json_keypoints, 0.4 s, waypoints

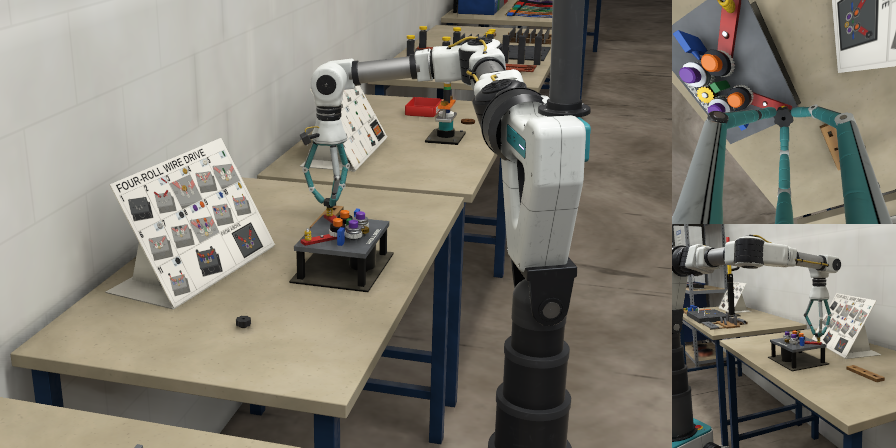R 334 -644 140, 0 0 -100, 19 -98 0, 25, tips 0 -20 199, 16 10 199, -15 10 199. Base. Camera 546 1627 927, -9 -93 -35, -99 10 -1
{"arm": {"points": [334.0, -644.8, 260.3, 329.5, -622.3, 140.3, 338.3, -666.6, 140.2], "thumb": [0.0, -19.9, 199.0], "index": [15.9, 9.8, 199.1], "middle": [-15.3, 10.0, 199.2]}, "base": [0.0, 0.0, 0.000]}

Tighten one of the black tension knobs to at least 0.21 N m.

{"arm": {"points": [333.9, -644.5, 260.6, 345.0, -634.8, 140.6, 322.7, -654.0, 140.6], "thumb": [0.0, -3.5, 193.8], "index": [-3.1, -2.9, 191.5], "middle": [2.2, -2.5, 191.7]}, "base": [0.0, 0.1, 0.000]}
